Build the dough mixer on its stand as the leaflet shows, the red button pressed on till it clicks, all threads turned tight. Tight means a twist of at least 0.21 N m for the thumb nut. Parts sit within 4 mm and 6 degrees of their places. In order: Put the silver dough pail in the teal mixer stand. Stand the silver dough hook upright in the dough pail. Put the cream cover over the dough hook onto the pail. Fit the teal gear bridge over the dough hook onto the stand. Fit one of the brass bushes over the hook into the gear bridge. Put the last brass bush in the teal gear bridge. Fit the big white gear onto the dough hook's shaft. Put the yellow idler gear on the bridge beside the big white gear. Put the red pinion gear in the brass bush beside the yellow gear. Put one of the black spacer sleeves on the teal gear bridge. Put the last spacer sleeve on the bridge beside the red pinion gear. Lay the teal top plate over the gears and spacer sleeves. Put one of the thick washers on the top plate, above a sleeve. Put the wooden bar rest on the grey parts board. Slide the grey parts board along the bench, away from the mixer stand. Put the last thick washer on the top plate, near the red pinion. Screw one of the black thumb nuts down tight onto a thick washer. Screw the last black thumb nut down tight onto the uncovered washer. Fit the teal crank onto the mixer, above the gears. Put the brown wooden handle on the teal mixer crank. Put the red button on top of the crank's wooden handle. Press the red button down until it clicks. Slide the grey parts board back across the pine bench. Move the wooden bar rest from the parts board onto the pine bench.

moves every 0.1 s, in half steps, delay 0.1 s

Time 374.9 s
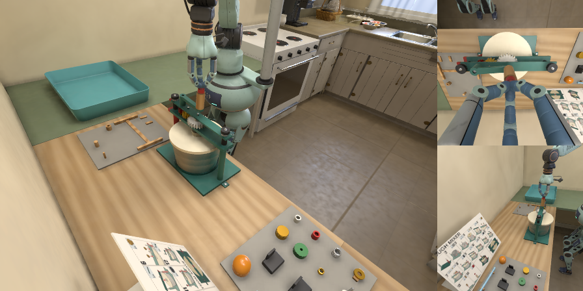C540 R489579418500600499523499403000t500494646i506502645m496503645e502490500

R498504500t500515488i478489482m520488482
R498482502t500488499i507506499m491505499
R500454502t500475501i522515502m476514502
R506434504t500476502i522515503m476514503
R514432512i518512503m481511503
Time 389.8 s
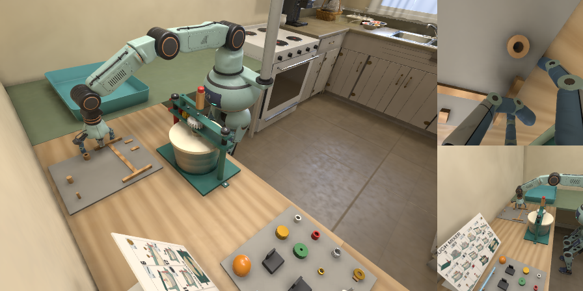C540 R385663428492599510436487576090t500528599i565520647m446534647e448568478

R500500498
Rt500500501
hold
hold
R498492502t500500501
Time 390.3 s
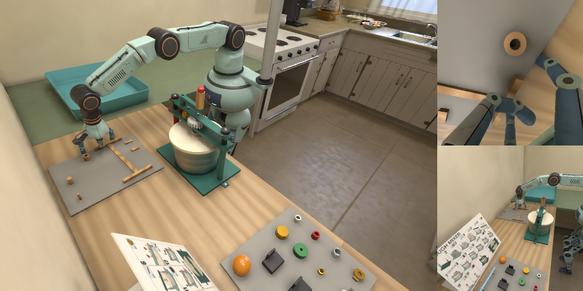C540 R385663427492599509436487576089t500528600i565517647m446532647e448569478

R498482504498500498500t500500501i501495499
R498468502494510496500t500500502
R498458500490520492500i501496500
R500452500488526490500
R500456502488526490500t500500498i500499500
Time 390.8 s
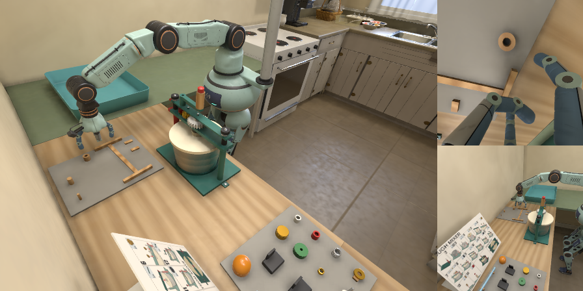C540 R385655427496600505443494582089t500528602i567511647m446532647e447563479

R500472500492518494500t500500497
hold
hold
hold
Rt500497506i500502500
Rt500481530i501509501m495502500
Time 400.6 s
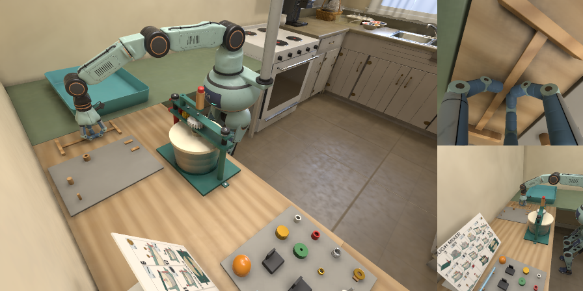C540 R369666447500600499568500427009t500478633i506506632m494506632e437572491

hold
hold
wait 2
R502504500500500498500t500505497i495496496m505496496
Rt500501500i499500500m501500500
R500502500t500498500i502501500m498501500
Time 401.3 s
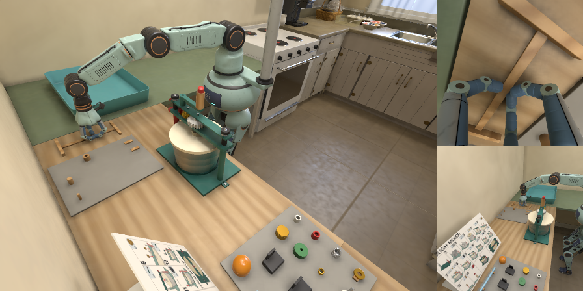C540 R369666447500600499568500427009t500478633i506506632m494506632e437572491

R502498500t500496500i504502500m496502500
R502484500t500490500i514507500m486507500
R500466500t500485505i523512506m477512505
R502442502t500477513i532517515m469517515
R506422504t500474513i528515513m472515513
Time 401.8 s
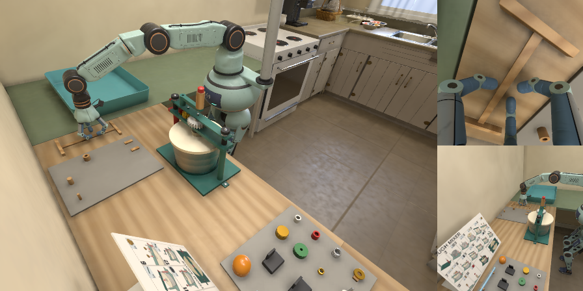C540 R369661447500600499568499427041t500466635i521514635m478514635e437568492

R518400514t500484508i519510508m481510508
R534390524t500494503
R550388536t500501500
R562398544
R570404550t500500499i501500500
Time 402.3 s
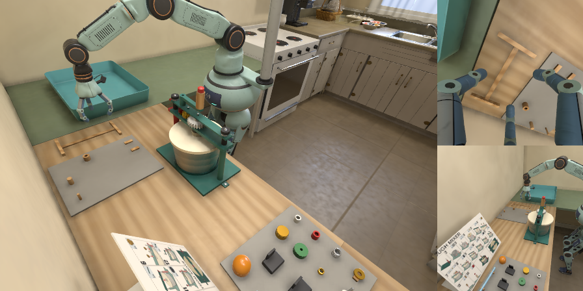C540 R378633454500600499568500426089t500447647i545527647m455527646e443537495

R572412552
R570424552
R562444546502498498500
R542482530
R520512514
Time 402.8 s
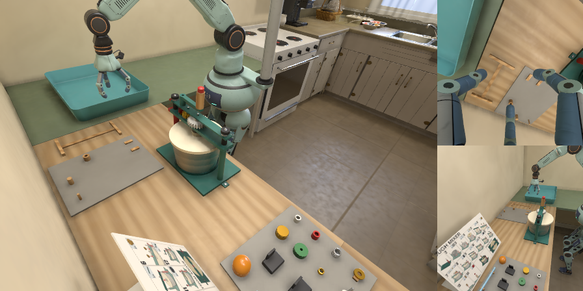C540 R396613467499600499568500427089t500447646i546526647m455527646e458508506

R506516504
hold
hold
hold
hold
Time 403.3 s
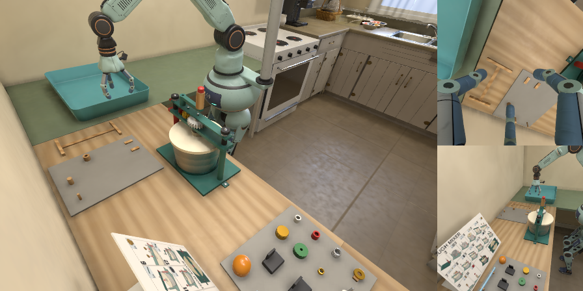C540 R397616468500600500568500427089t500447646i546526647m455527646e459507506

hold
hold
hold
hold
hold
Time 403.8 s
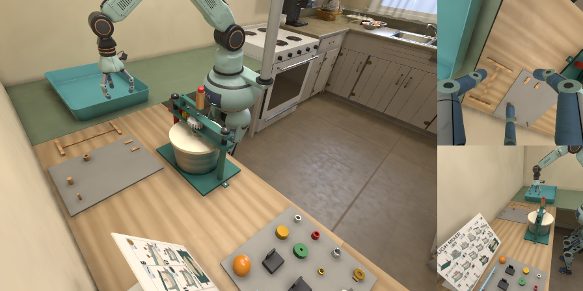C540 R397616468500600500568500427089t500447646i546526647m455527646e459507506

hold
hold
hold
hold
hold
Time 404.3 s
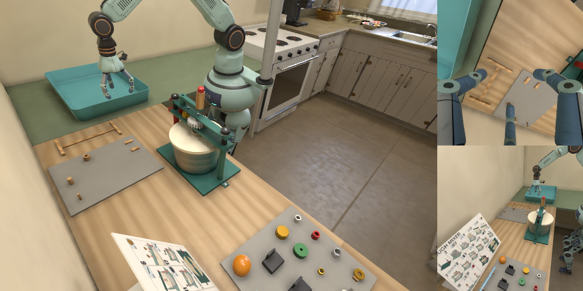C540 R397616468500600500568500427089t500447646i546526647m455527646e459507506

done
